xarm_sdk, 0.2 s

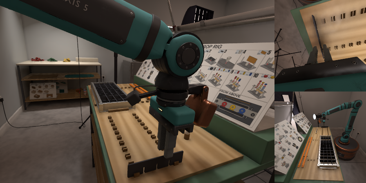R 542 -142 69, 0 0 -100, 18 98 0, 20. Camera 314 -360 299, 52 81 -27, 85 -53 5
arm.set_servo_cartesian([542.2, -141.9, 69.5, -179.9, 0.2, 169.9])
arm.set_gripper_position(153)

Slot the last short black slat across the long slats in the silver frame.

arm.set_servo_cartesian([542.1, -141.0, 59.9, -179.9, 0.2, 169.9])
